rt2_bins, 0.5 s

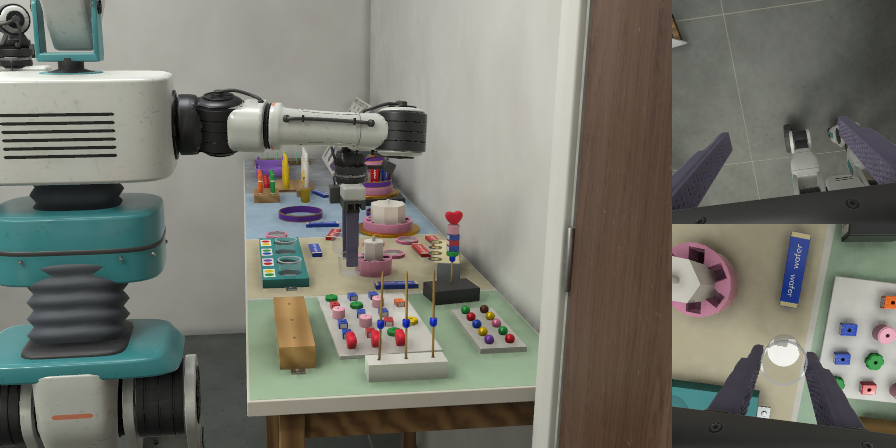R 304 -506 73, 0 0 -100, -100 1 0, 50. L 406 172 312, 0 0 -100, 0 -100 0, 128. Base. Camera -1308 -262 556, 96 -13 -24, -13 -99 0

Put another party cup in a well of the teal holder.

0 185 172 160 128 128 128 161 128 128 128 128 128 128 0 128 128 128
